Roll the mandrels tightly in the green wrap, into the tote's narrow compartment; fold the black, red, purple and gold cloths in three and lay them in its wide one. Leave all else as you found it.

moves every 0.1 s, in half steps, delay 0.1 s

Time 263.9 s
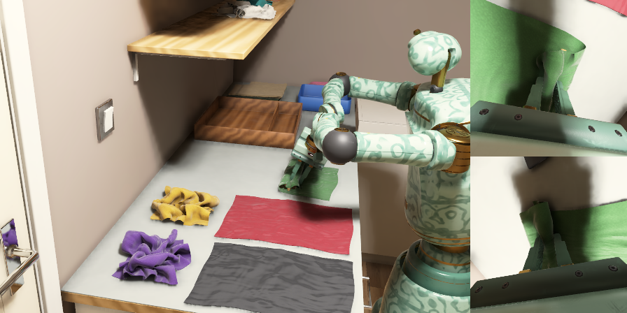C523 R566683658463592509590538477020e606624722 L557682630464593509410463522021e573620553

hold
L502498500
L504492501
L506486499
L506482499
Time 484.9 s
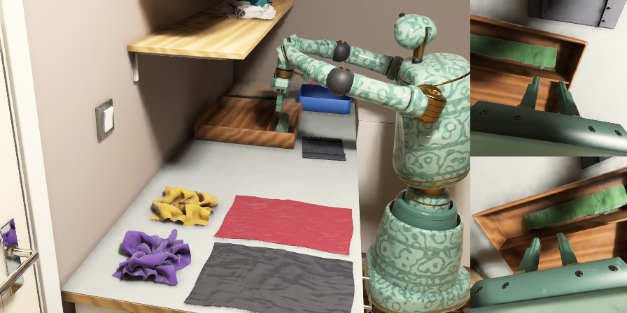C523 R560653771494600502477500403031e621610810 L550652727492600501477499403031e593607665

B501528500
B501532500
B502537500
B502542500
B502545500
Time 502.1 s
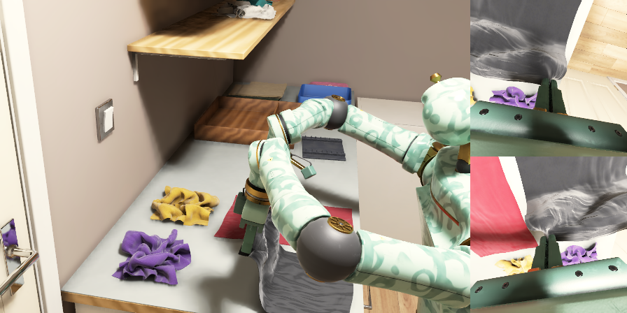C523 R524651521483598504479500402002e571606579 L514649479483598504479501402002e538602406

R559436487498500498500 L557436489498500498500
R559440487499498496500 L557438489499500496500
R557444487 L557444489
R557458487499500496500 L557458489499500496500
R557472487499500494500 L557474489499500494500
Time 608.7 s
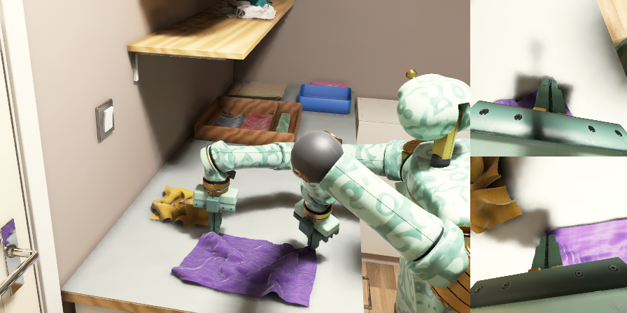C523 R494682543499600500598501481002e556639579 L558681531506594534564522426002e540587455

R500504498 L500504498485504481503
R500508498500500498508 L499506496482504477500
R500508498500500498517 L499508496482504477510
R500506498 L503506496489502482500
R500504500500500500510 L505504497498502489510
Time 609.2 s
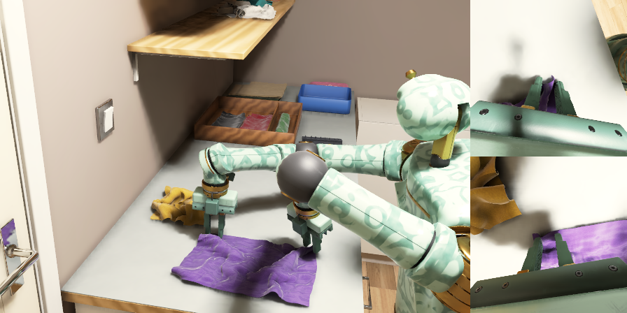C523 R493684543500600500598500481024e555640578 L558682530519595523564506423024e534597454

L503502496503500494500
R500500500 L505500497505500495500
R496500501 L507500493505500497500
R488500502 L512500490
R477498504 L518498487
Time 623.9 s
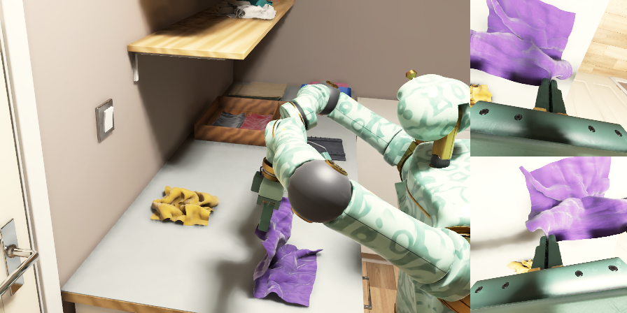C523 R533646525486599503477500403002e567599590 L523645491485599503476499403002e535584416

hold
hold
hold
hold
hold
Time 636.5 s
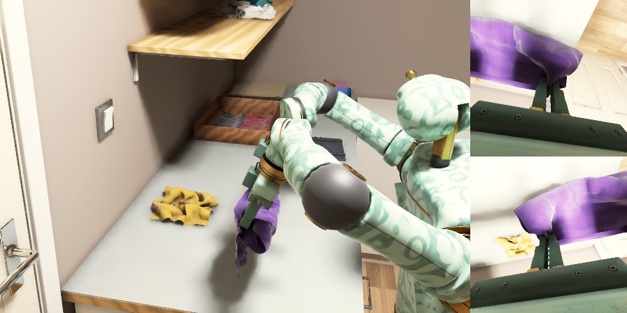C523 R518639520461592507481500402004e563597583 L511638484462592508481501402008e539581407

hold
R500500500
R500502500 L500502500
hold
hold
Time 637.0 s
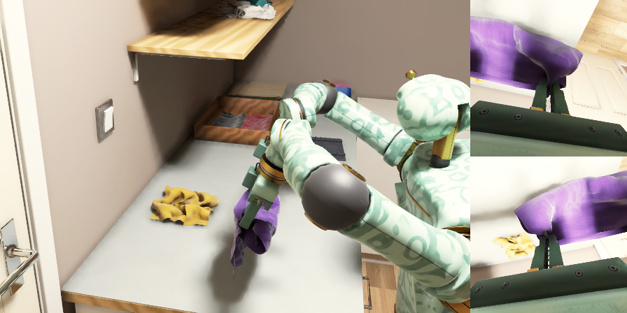C523 R518639520461592507481500402004e563597583 L511638484462592508481501402008e539581407

L502498500
hold
hold
hold
hold
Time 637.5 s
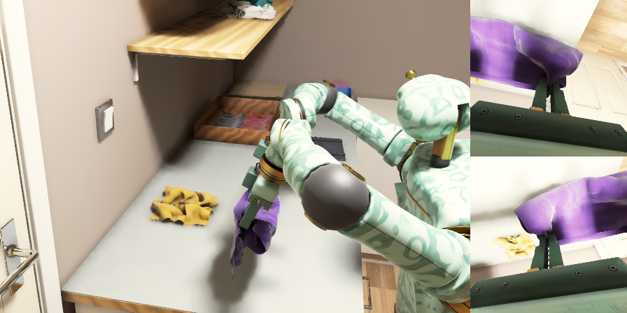C523 R518639520461592507481500402004e563597583 L511638484462592508481501402008e539581407

hold
hold
hold
hold
hold
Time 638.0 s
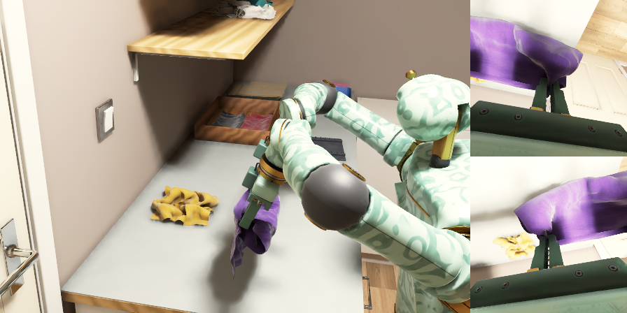C523 R518639520462592507481500402004e563597583 L511638484462592508481501402008e539581407

hold
hold
hold
B500499500
B500496500
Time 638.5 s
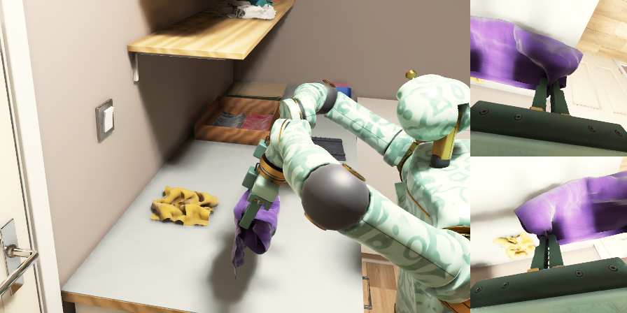C523 R518639520462592507481500402004e563597583 L511638484462592508481501402008e539581407

B500492500
B500488500
B500484500
R502498500 B500479500
B500475500
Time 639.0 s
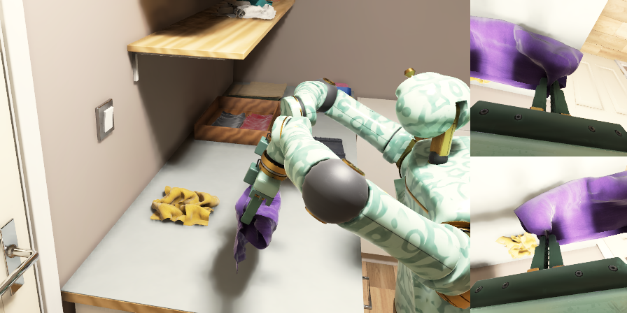C523 R519639526462592507481500402004e564597588 L512638490462592508481501402008e539581412

B500471501
B500467501
B500463500
B500460500
B500457500
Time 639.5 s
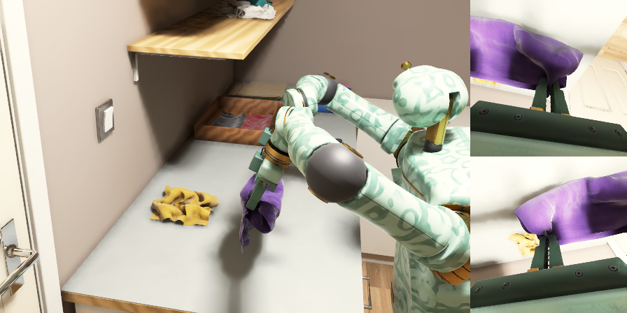C523 R522639543462592507481500402004e567597604 L515638507462592508481501402008e543581428

B500453501
B500450501
B500447500
B500444500
B501441501
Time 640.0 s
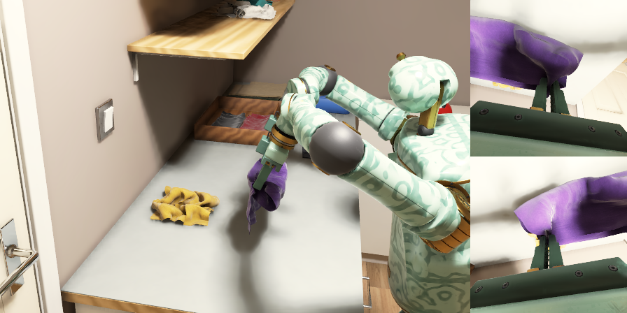C523 R527639569462592507481500402004e572597629 L520638532462592508481501402008e548581452

B501439501
B500438500
B500436500
B500434501
B500431501
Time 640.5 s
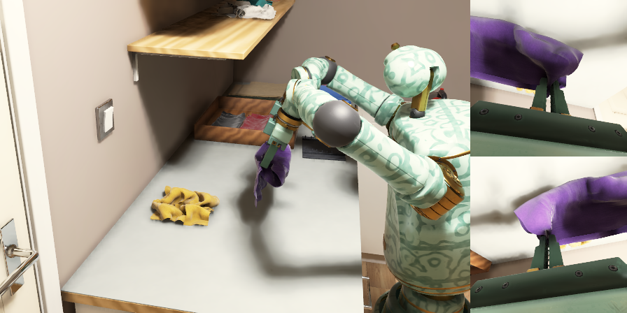C523 R533639601461592507482500402004e577597661 L526638565462592508481501402008e554581485

B500430500
B500430500
B500430501
B500429501
B501428501
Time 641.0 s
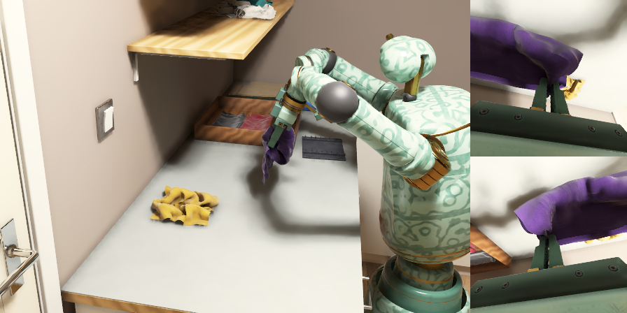C523 R540639638461592507482500402004e584597698 L533638601462592508482501402008e561581521

B501429500
B500429500
B500430501
B500431501
B500432501
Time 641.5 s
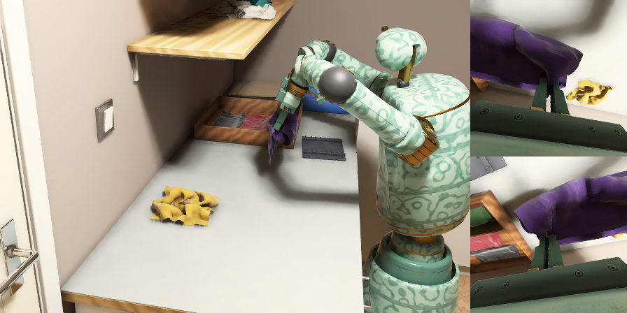C523 R546639675461592507482500402004e591597735 L540638639462592508482501402008e568581558

B500433500
B500434500
B500436501
B500439501
B500441500
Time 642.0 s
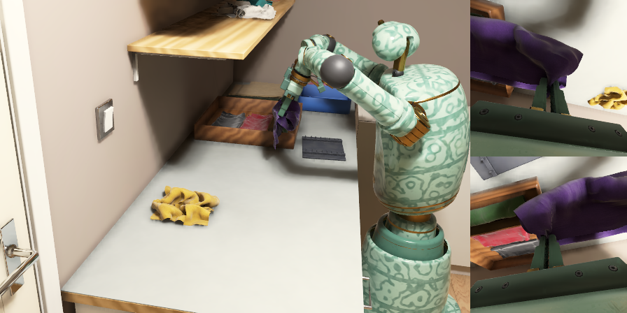C523 R552639710461592507482500402004e597597770 L546638673462592508482501402008e574581593

B500443500
B501446501
B501449501
B500452500
B500455500
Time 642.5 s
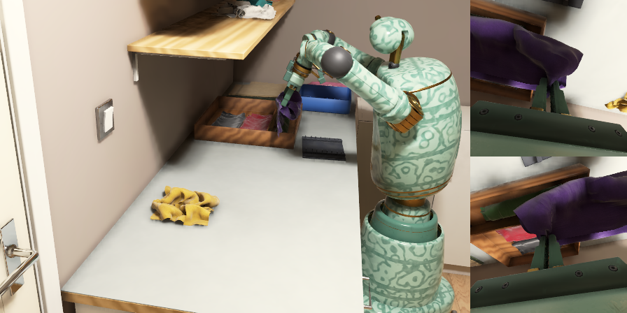C523 R557639738461592507483500402004e602597799 L551638702462592508482501402008e579581623

B500459500
B500463500
B500467501
B500470501
B500474500
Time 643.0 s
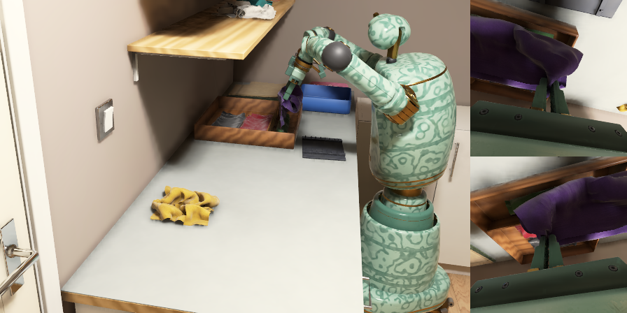C523 R561639758461592507483500402004e605597820 L555638722462592508483501402008e583581644

B500478500
B500483500
B500487500
B500491500
B500495500
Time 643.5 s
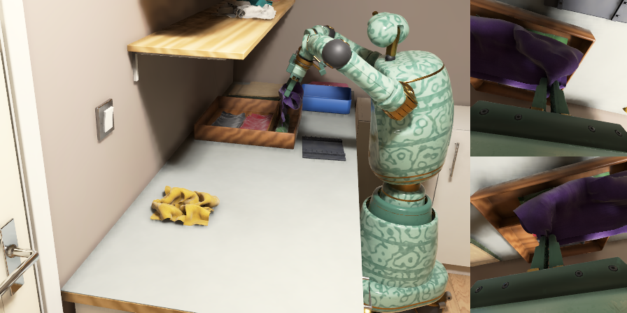C523 R563639768461592507483500402004e607597831 L556638731462592508483501402008e585581654

hold
hold
hold
hold
R488500510501500504500 L487500508501500504500
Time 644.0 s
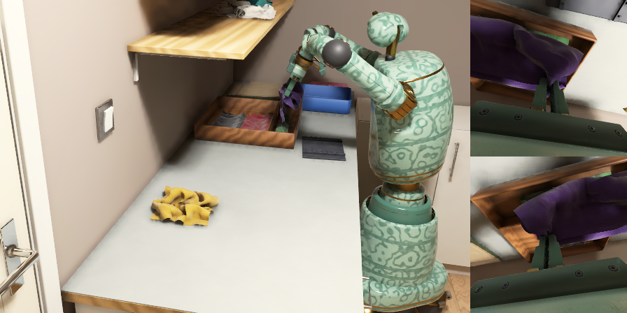C523 R563639769461592507483500402004e607597832 L556638732462592508483501402008e585581655

R473502518503500509500 L471502518500500510500
R459504526502502512500 L457504525500502512500
R451506528502502514500 L449506528502502514500
R446506530504502515500 L443508527503502517500
R443508527504502515500 L441508527501502516500
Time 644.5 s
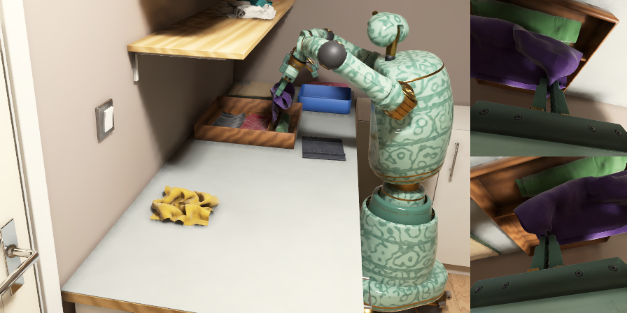C523 R553640774454588509482500402004e607601834 L546639738454588509482500402008e583584660

R443510525502502512500 L439510524502500512500
R444512521500500510500 L442512521503500509500
R446518518501500506500 L445518515501500506500
R449524512501500504500 L447522512501500506500
R452530510 L450530510
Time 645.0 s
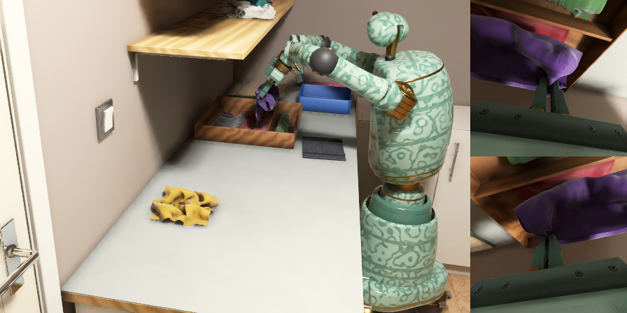C523 R538645780447584511480500402004e605609835 L531643743447584510481500402008e578590667

R452536508 L450536508
R450540508 L450540508500502502500
R450540508 L450540508
R450538508 L448538508
R448538508 L448538510
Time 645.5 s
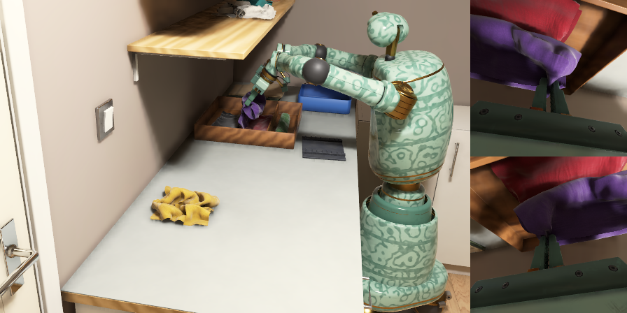C523 R526654783446584511480500402004e601618831 L518652746446583511481500402008e573600672

R446538509500500500500 L446538509500500500500
R446538509500500498500 L446538509500500498500
R450538508498500498500 L448536510500500498500
R454536509498498498500 L450534508498500498500
R456532509498498498500 L454530509498500498500
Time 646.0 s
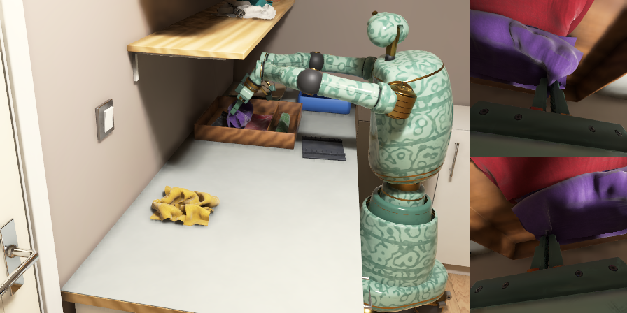C523 R510665786448585510480500402004e596625824 L503664749448585510481500402008e571611680

R459530505499500496500 L458528509500500498500
R461528504 L460526508500500498500
R465528504500500498500 L463526506500500498500
R471526505500500498500 L466522507
R475522504 L473520506500500500500
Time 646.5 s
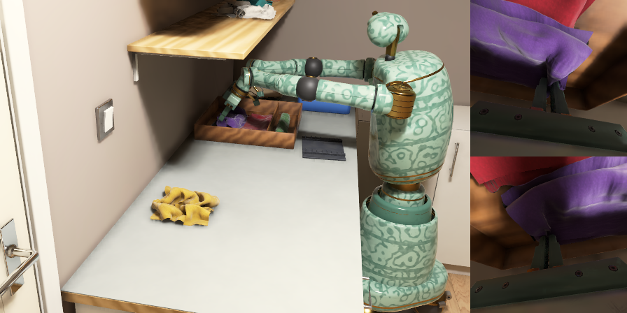C523 R500673788450586510481500402004e593629812 L493672751451586510481500402008e572621694

R477518502500500500500 L479512505
R484516501 L488506502e531518572
R492508501 L496504501e521510544
R498502500 L500500500
hold
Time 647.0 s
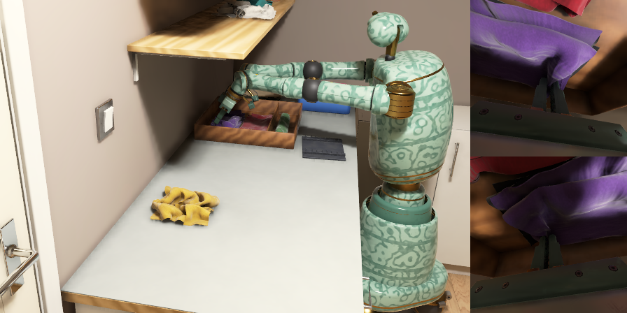C523 R494678789451587510481500402004e591631803 L488676752451587510480501402008e578627710

hold
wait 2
R502496500
L502496500
hold
hold
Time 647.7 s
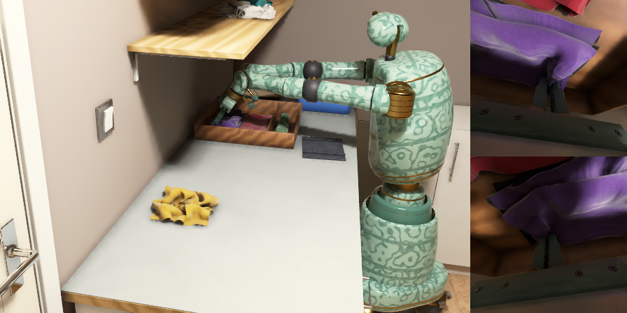C523 R494678789451587510481500402004e591631803 L488676752451587510481501402008e578627711

hold
R500502500501500504500 L498504502499498506500e483498467
R500506500502500511500 L500512500500498510500e469496432
R500510500502498512500 L503520496502500511500e471496432
R500508500502498511500 L502514498502502511500
R502504500501500506500 L502508500
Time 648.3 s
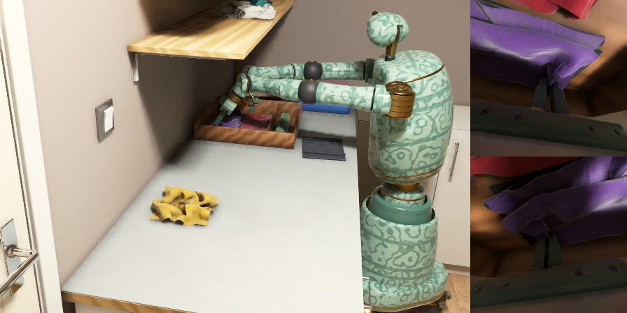C523 R494679789446584511481500402004e592632807 L488678752446584510482500402008e574626701

R500502500
hold
hold
hold
L502500500
hold
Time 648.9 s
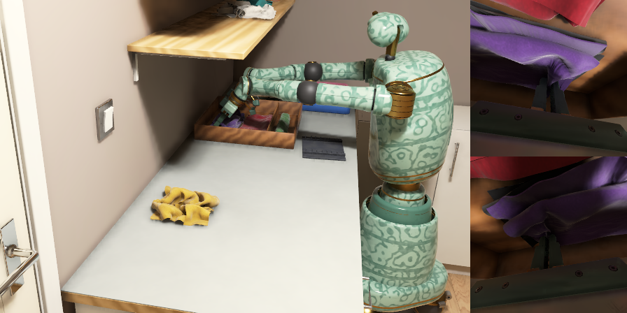C523 R494680789444582511481500402004e592633809 L488679752444582510481499402008e573626698

R502500500
L500500498
R500502500 L500502498
hold
R500500500500500500510 L502500500500500500505
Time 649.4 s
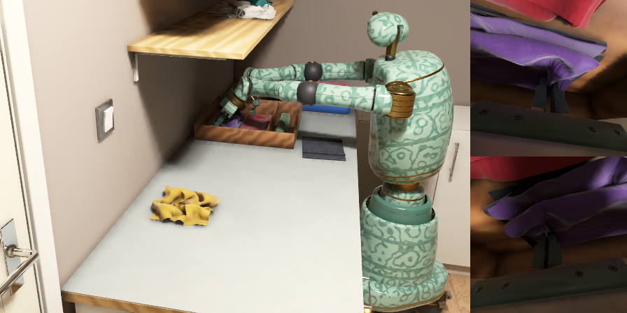C523 R494680789444582511481500402004e592633809 L488680752444582510481499402008e573627698

R502498500 L502500500
R502498500 L500498498
L500494498
R502498500500500500508 L502494498500500500508
hold
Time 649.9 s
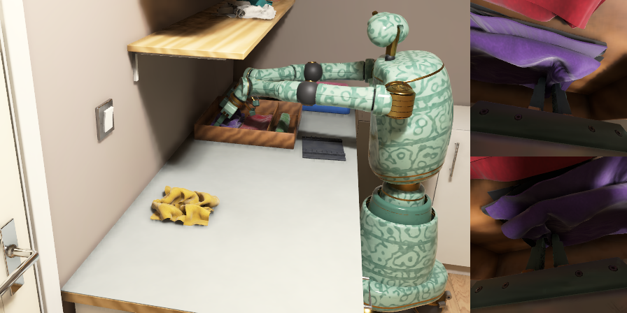C523 R494681789444582511481500402014e592634809 L488680752444582510481499402013e573627698

R502500502500500500508 L500500498500500500509
L500502498
R502502502500500502508 L500502498500500500507
hold
R502502502500500500500 L500500498
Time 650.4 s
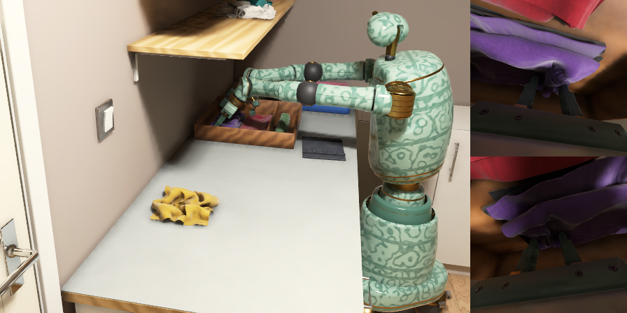C523 R494681789444582511481500402038e592634810 L488680751444582510481499402037e573627698

L502502498
R502502500
hold
hold
hold
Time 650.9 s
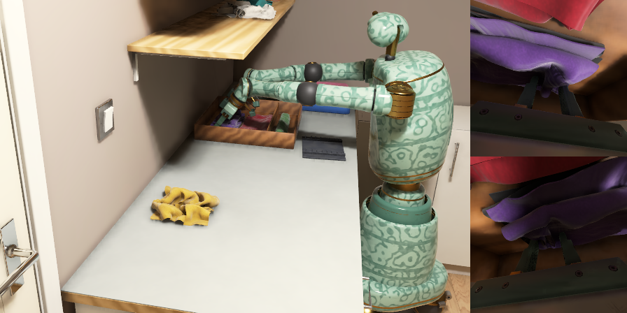C523 R494682790444582511481500402038e592634810 L488680751444582510481499402037e573627697

R502498502 L500498498
R501496504 L499498494502500502500
R502496511 L498496488
R503496519 L497498479
R506498527 L496498473
R507498532 L495500469
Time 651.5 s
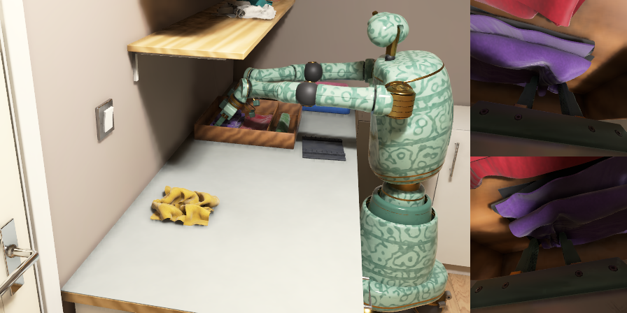C523 R495681793444582511481500402038e593634812 L487680748443581511481500402037e572626694

R509498534 L496500465
R507498532 L497500467500500498500
R506500527 L498498473
R507498517 L501496482
R513486504501500496500 L510486491498500498500
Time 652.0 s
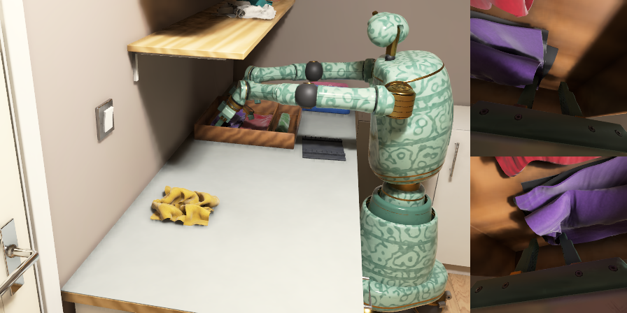C523 R496681800444582511481500402038e595635818 L486680740444582511481500402037e570625686

R521470495499500492500 L521470497499500494500
R531450485498500489500 L535452500498500488500
R537440482498500486500 L540442501497498483500
R538442480496500485500 L540442503496498485500
R531454483498500488500 L534454504498500488500e505464497
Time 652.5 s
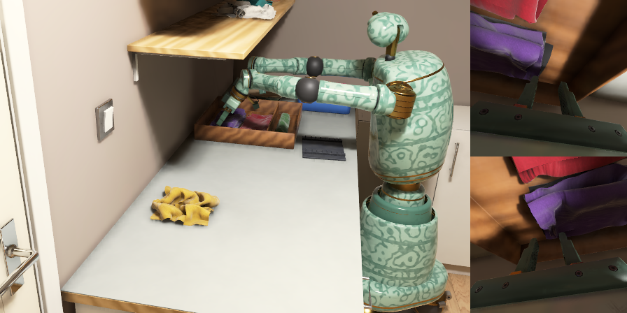C523 R502672798450586510481500402038e596630822 L492671739450586510481500402037e570619682

R520472491499500492500 L520474501
hold
hold
hold
R518494499500498498500e506490515 L523494506499500496500
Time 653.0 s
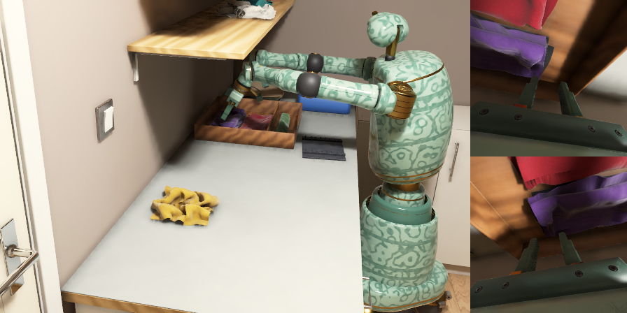C523 R507666796456589509481500402038e596626822 L496665740455589509481500402037e570614681

R539488498499494494500 L547488510497500491500
R559484498500492488500 L566482515498498488500
R569480497500492486500 L578480517498498486500
R576480496501490484500 L586480520499498484500
R580480497499490482500 L592478521497498483503
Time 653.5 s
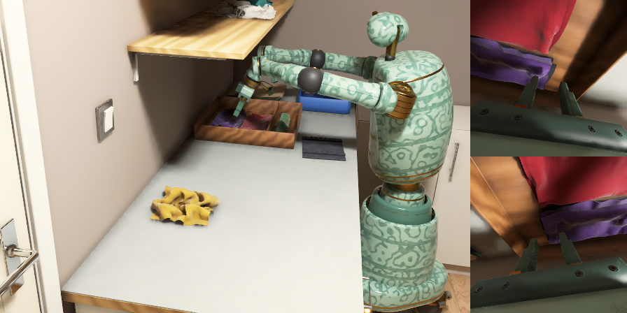C523 R517663796461592507486502401038e599624829 L508662742462592507482500402037e571610678

R576480496499490484500 L588480520497500483500
R571480498501492484500 L582482518497500483500e510468502
R559486498500492486500 L567484513498498486500e510470504
R543488497500494490500 L551488510500498490500
R523494498 L527494507499500494500
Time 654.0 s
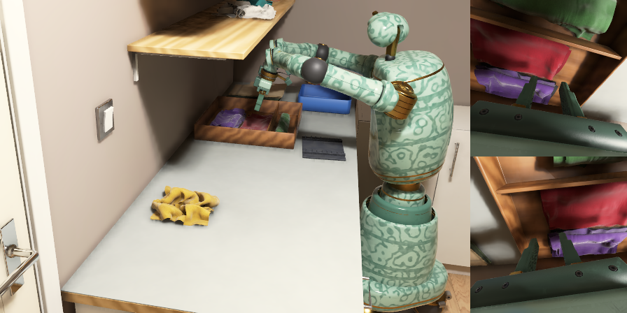C523 R537658795474597504495503400038e605619838 L531657747475597504483500401040e573601678

hold
R502500500 L502500500
hold
R502498500
hold
B500501500
B500505500
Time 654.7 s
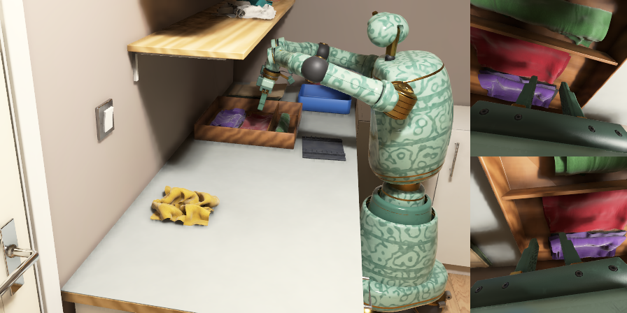C523 R539658795476597504496503400038e606618839 L533657748477597504482500402040e573600678

B500511500
B500517500
B500523500
B500529499
B500534499
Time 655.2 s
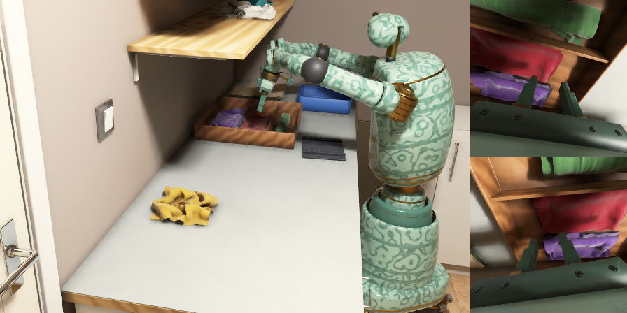C523 R538658788476597504496503400038e605618832 L532657741477597504482500402040e572600671

B500540499
B500544499
B500549499
B500553499
B500558499
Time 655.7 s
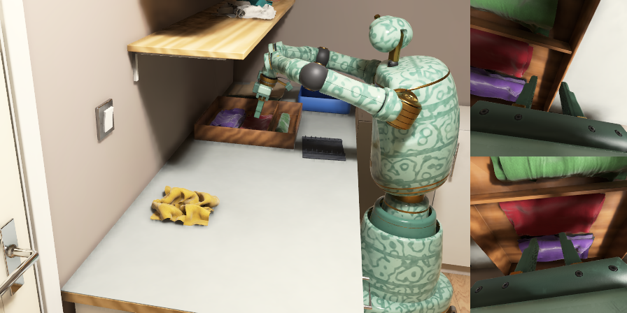C523 R534658767476597504495503400038e601618811 L528657720477597504482500402040e568600650

B499561499
B499564499
B500568499
B500570499
B500572499
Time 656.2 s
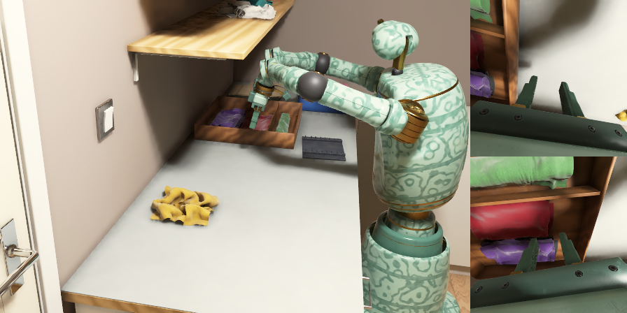C523 R529658739476597504495503400038e596618778 L523657692477597504482500402040e562600618

B500573499
B500575498
B500574499
B500575499
B500575499
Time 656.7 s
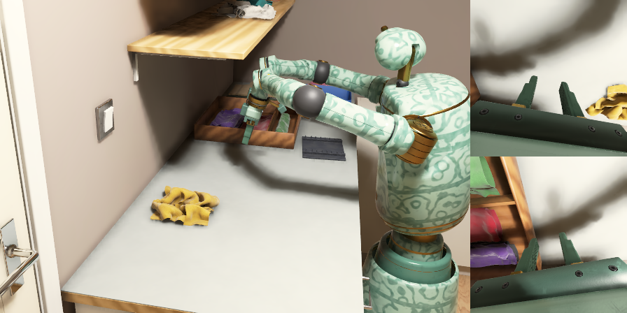C523 R522658697476597504494503400038e589618740 L515657650477597504481500402040e555600580

B500574498
B500572499
B499570499
B499567499
B500566499
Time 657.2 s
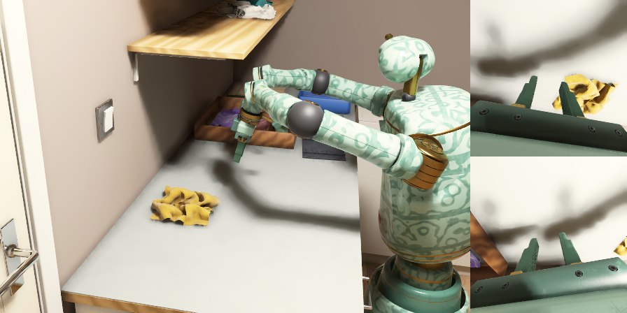C523 R515658659476597504494503400038e582618702 L508657612477597504481500402040e547600542

B500562499
B500558499
B500555499
B500550499
B500546499
